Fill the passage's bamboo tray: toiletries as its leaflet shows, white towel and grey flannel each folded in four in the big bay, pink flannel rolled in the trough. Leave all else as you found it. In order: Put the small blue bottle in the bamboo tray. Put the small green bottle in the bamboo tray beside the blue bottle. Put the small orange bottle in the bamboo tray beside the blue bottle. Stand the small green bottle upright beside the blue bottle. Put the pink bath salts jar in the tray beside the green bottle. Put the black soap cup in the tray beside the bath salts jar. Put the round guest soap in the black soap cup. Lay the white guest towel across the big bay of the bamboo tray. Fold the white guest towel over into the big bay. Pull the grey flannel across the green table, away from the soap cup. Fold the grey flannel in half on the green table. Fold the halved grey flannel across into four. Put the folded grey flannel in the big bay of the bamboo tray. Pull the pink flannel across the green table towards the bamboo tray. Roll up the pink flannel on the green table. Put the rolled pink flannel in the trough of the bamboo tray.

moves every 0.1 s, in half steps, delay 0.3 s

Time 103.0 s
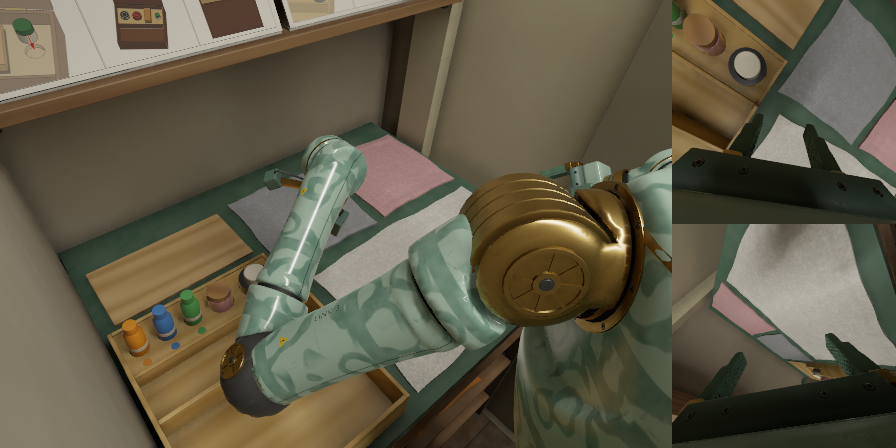C544 R596635400441570541505553416110e666637331 L497647390486596523545486588057e484618313

L625478546502484462500e541522569
L624476547502484462500e553528563
L625476546502486462500e563532559
L625476546502486462500e571534554
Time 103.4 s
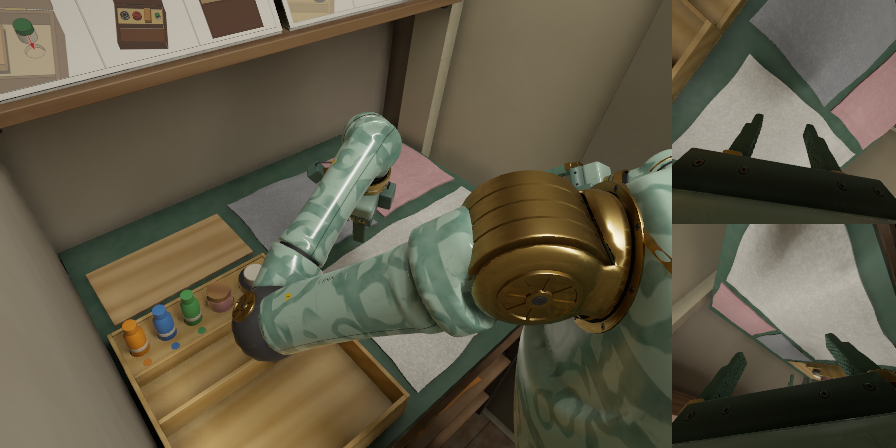C544 R596635400441570541505553416110e666637331 L523643399508597523529476592057e486618329

L625476546502484462500e581536547
L624476547503484463500e587536541
L612476542503486466500e584530533
L570484524503490477500
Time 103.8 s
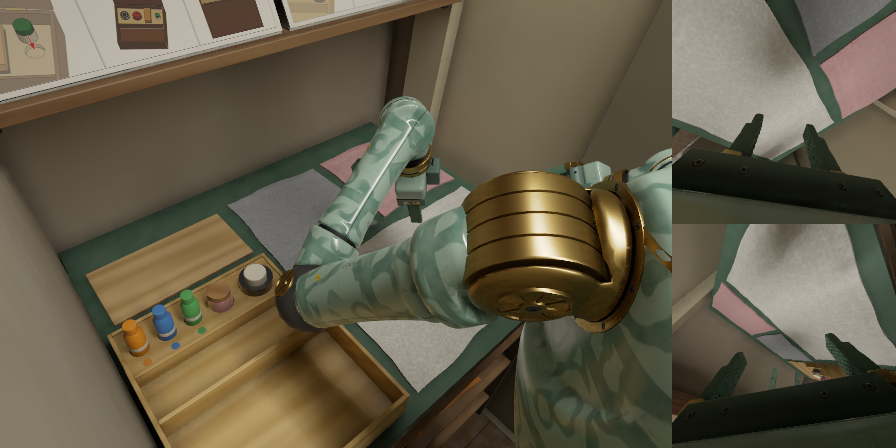C544 R596635400441570541505553416110e666637331 L548638409531592526512469594057e499624342

L527492508
L503498500
hold
B500500501
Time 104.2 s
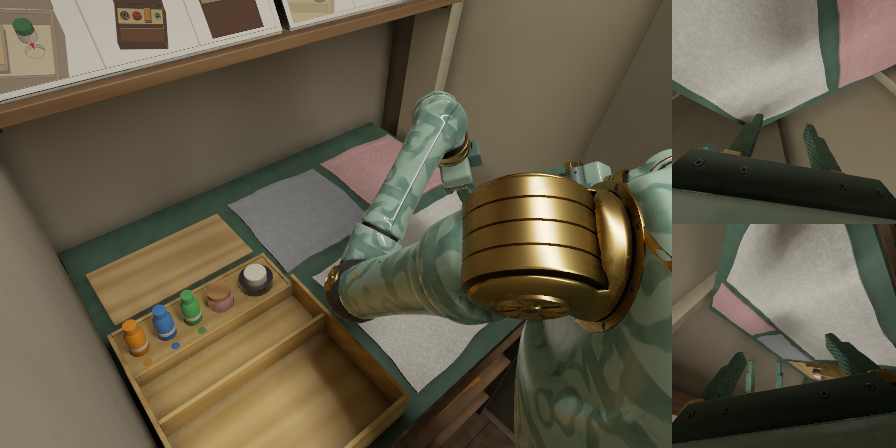C544 R596635400441570541505553416110e666637331 L570634417547583531495468594057e514629349

B500499507
B500498518
B499497530
B499496542
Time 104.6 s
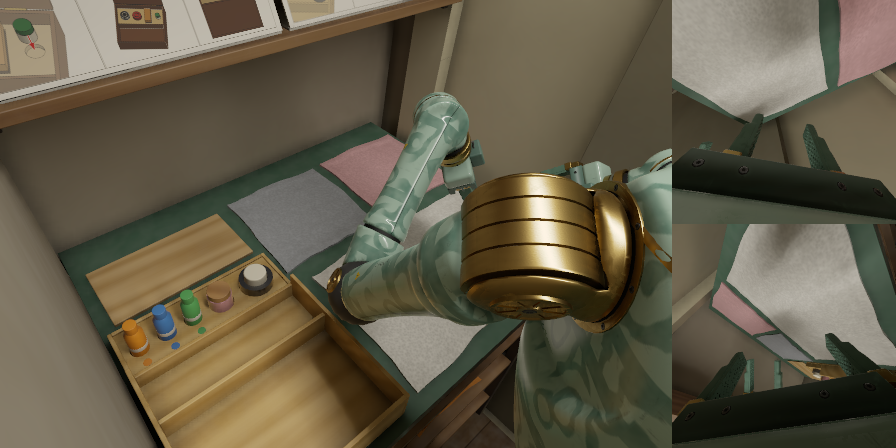C544 R596635400441570540505553416110e666637331 L570634417548582532494467594057e514630348

B499495552
B498494562
B498493569
B499492574
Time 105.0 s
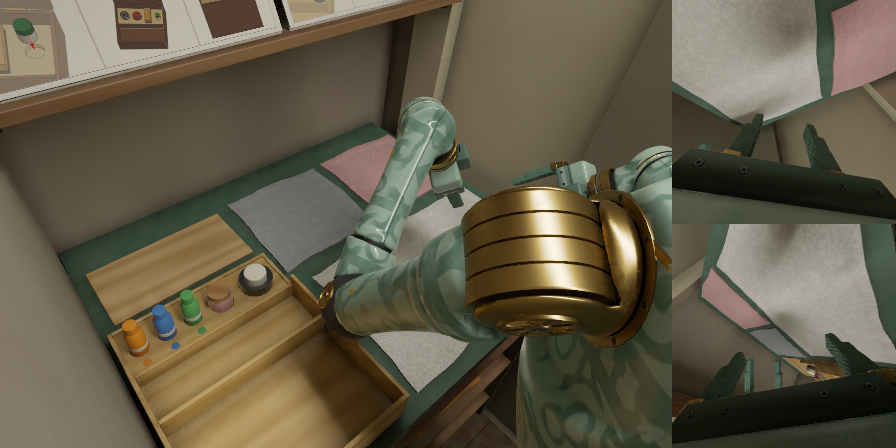C544 R588635399438570535512553416110e663637336 L561634414545582535487467593057e511630341

B499492577
B498492579
B498492579
B498493577
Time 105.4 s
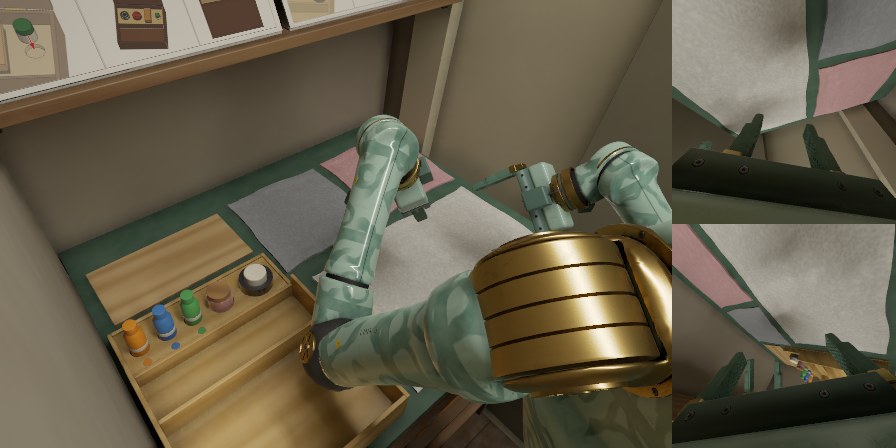C544 R570635393432570523528553420110e656637347 L540634403537582544469467589057e506630321

B499493571
B499493566
B499494556
B499496546
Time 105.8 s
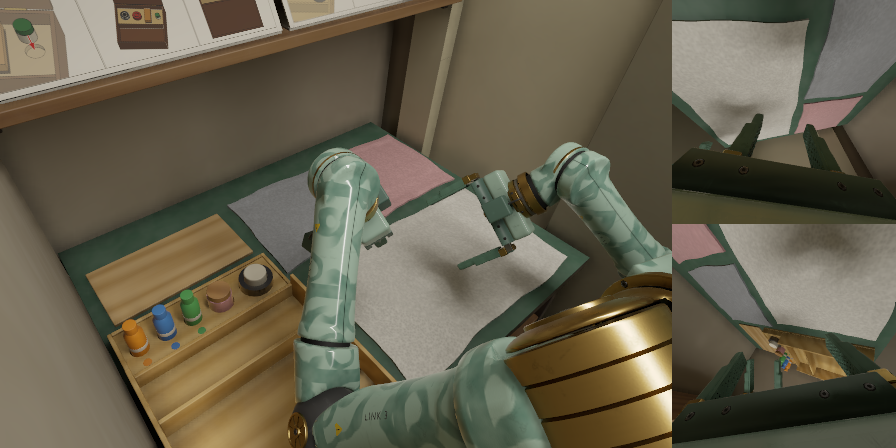C544 R550635383429570506546553429110e645637357 L519634385526582551449467579057e505630298

B499497536
B499498524
B499499511
hold
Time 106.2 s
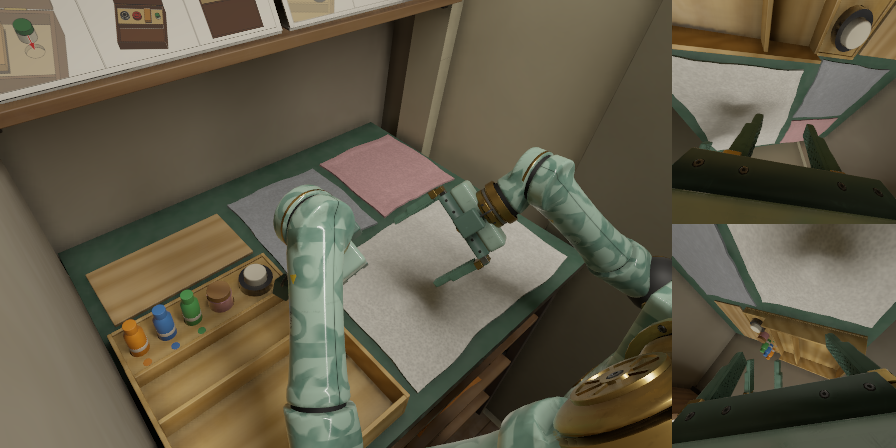C544 R538635372429570494557553438110e635637363 L507634369517582555436467570057e507630280

hold
hold
hold
R500500500 L501500499
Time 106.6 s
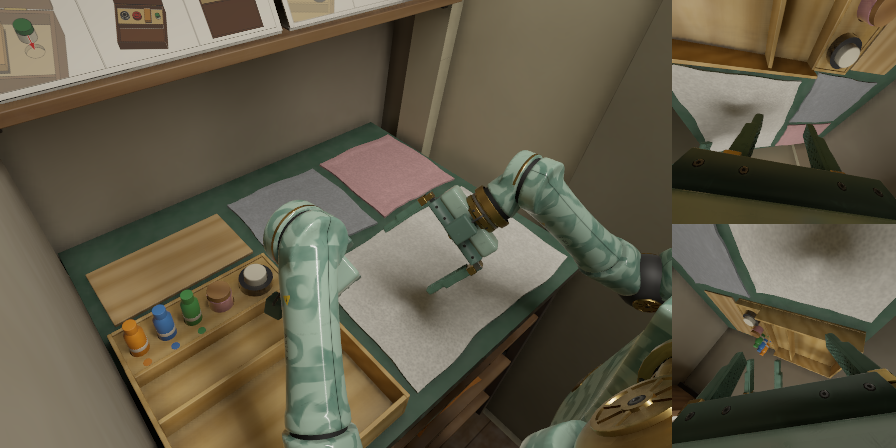C544 R535635369429570491560553440110e633637364 L504634364515582555433467567057e508630276

Re507490496 Le510494496
R501500499e511482492 L500502500e517488495
Re514476489 Le523484495
R501504499e516474488 Le524482493
Re516470488 Le526478492
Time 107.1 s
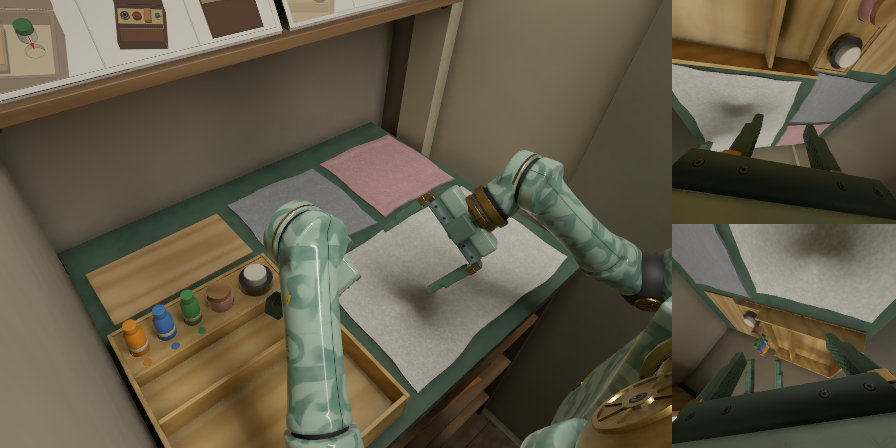C544 R534635369429570491560553440110e633636363 L504634364515582555433467567057e509629276

Re517466486 Le526474492
Re516462488 Le527472491
Re516462488 Le526468492
R501500501e514462489 Le524468491
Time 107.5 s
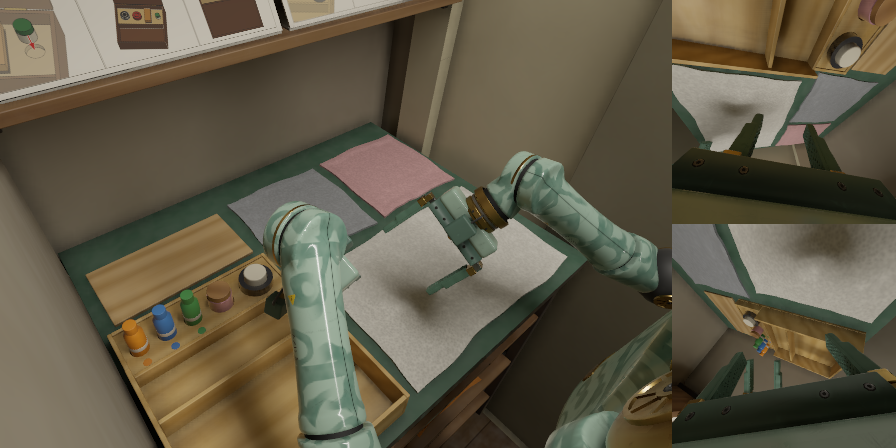C544 R534635369429570491560553440110e636631361 L504634364515582555433467567057e514625274

Re513460487 Le523468492
Re512462489 L501498499e521468493
R501498499e510466490 Le517470495
Re509470492 Le514474495
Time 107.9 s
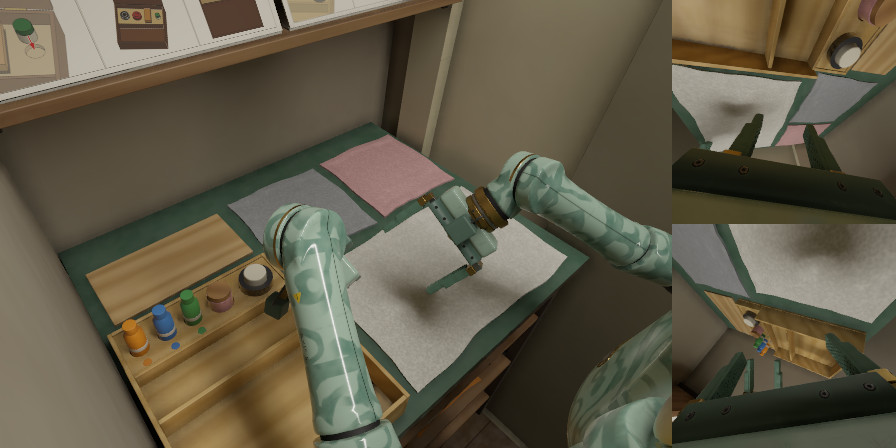C544 R534635369429570491560553440110e640623358 L504634364515582555433467567057e519619273

Re506474494 L500498500e511478497
Re504480496 Le509482497
R501496501
R500496500
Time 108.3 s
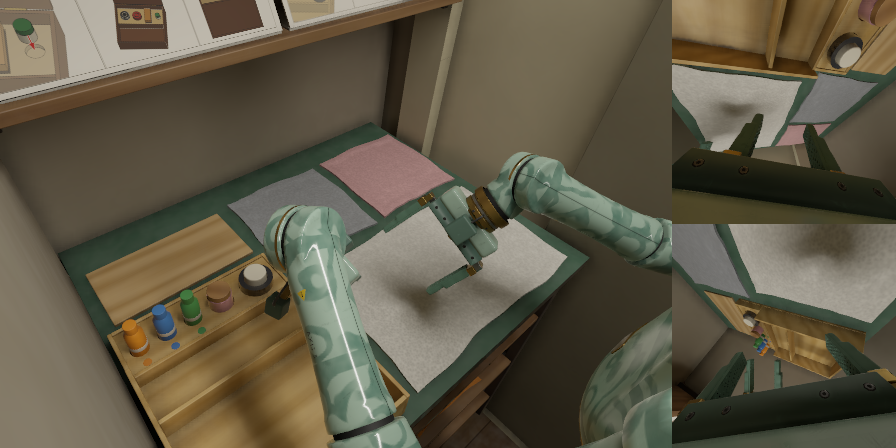C544 R535635369429570491560553440110e642615356 L504634364515582555433467567057e523612271

hold
hold
hold
R536504532514512506460 L511528520500496517489
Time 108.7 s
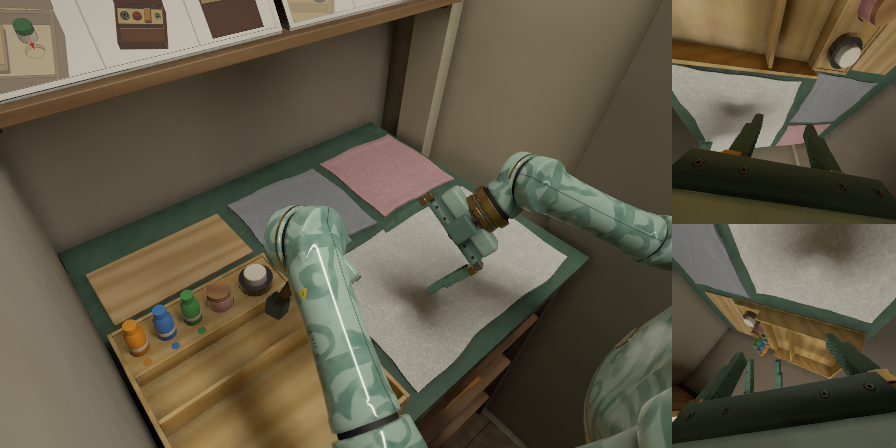C544 R535635369429570491560553440110e642613356 L504634364515582555433467567057e524610271

R571514565530526510460e581512472 L523560539499494534500
R592524581532534505460e586512459 L542570535499504540500
R592528581528538495471e564510457 L552566516497514537500
R585536579523540478500e529510464 L561562508478508521500
R581544578515540463500e495506472 L566552511460494508500
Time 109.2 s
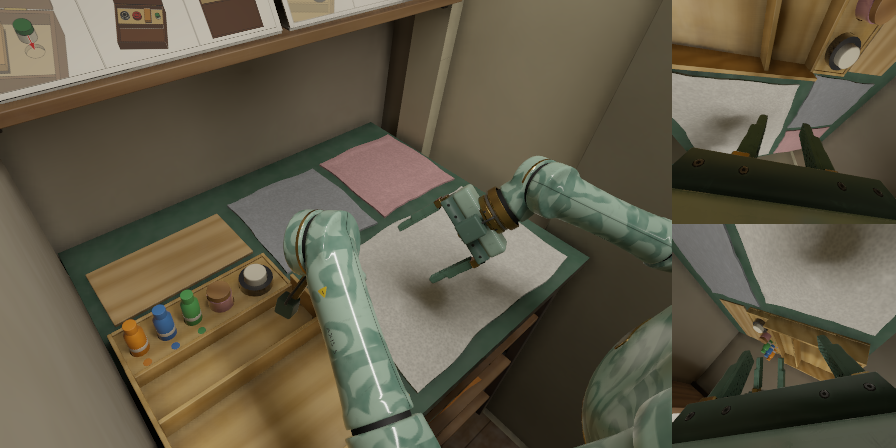C544 R541636375426567504553561441074e650614354 L506641368504583555436460566046e529612273

R578546575505538453500 L569540517450486501500
R577546571497532448500 L565536515449484496500
R577542571488526447500 L554536512453486492500
R579540574482520450500 L539542509461490491500
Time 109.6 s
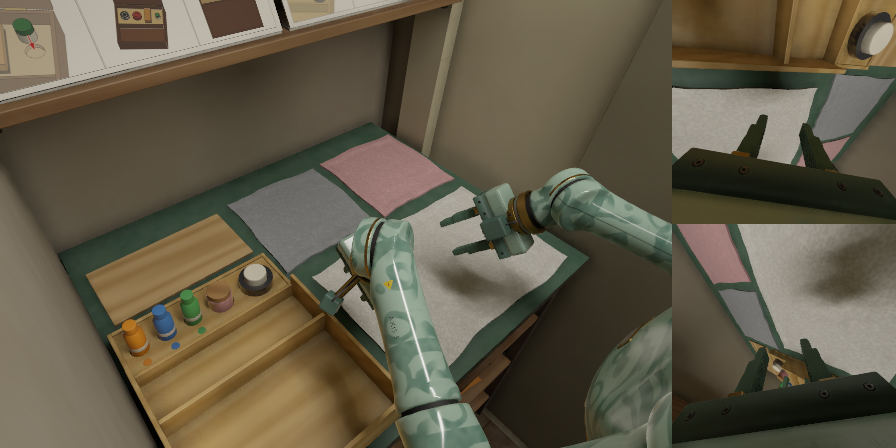C544 R559644392441573534545565438045e658616347 L518654371493590542445461574046e538613279

R579534576479510459500 L524552505470494490500
R581526578475502468500 L510556502482498490500
R579520576473496481500 L501536499490500493500
R577516573475490488500
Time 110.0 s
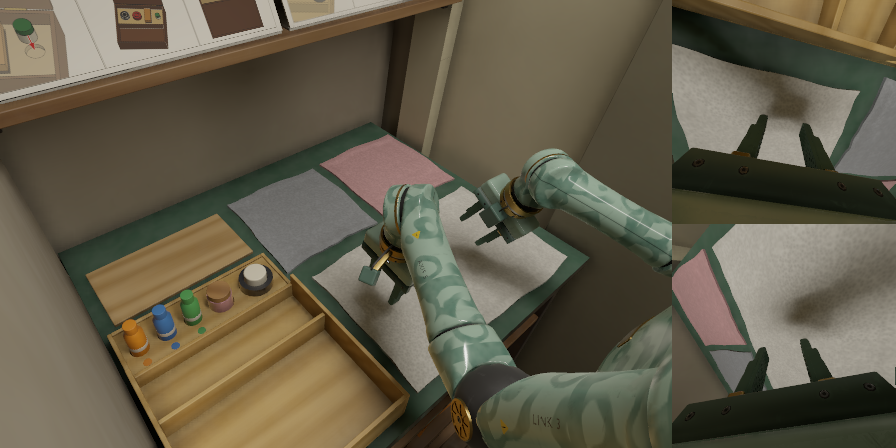C544 R575653407477591536552542426045e649614350 L530662374495599509437490577046e546608298

R574522568475488491500
R564532561475490491500
R539550537478494491500
R514558514482498490500
